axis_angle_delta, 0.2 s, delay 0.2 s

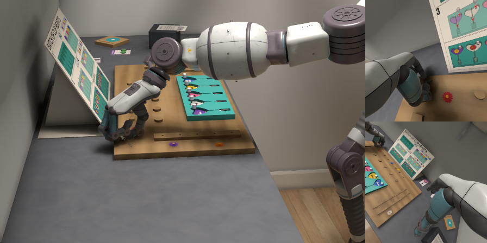R 538 -547 283, 0 0 -100, 100 0 0, 119, tips 21 -14 152, 30 130 154, 6 130 155. L 1004 26 19, 7 -2 -100, -99 -11 -7, 8, tips 24 -38 133, 26 -79 136, 9 -54 93. Camera 1542 1374 696, -43 -81 -40, -88 47 0

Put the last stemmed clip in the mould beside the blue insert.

right position: 0.0 0.0 0.0
left position: 0.0 0.0 -0.3; rotation: -0.27 -0.88 -0.40 0.1; gripper: 0.4; thumb: 0.0 -0.4 0.0; index: 0.0 0.3 -0.1; middle: 0.0 0.0 0.0
